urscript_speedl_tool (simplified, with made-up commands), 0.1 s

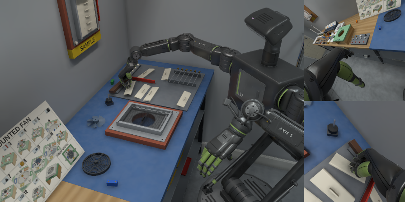R -175 901 1503, 22 97 -2, -97 22 12, 0, tips 15 40 124, 24 54 125, 6 54 125, -9 40 62, -21 40 56. L 188 711 667, 0 100 0, 91 0 41, 96, tips 15 12 123, 21 -106 124, 4 -106 125, -13 -107 122, -28 -104 102. Base. Camera 1744, -2 56 83, 100 3 0

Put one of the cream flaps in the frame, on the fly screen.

right: speedl(in_tool([0.086, -0.080, -0.137, -0.11, -0.11, -0.65]), a=5)
right: rq_move(255)
right: set_thumb([0.000, 0.000, 0.000])
right: set_index([0.000, 0.000, 0.000])
right: set_middle([0.000, 0.000, 0.000])
right: set_ring([0.000, 0.002, -0.017])
right: set_little([0.000, 0.006, -0.015])
left: speedl(in_tool([0.000, 0.000, 0.000, 0.00, 0.00, 0.00]), a=5)
left: rq_move(0)
left: set_thumb([0.000, 0.000, 0.000])
left: set_index([0.000, 0.000, 0.000])
left: set_middle([0.000, 0.000, 0.000])
left: set_ring([0.000, 0.000, 0.000])
left: set_little([0.000, 0.000, 0.000])
set_base([0.000, 0.000, 0.00])
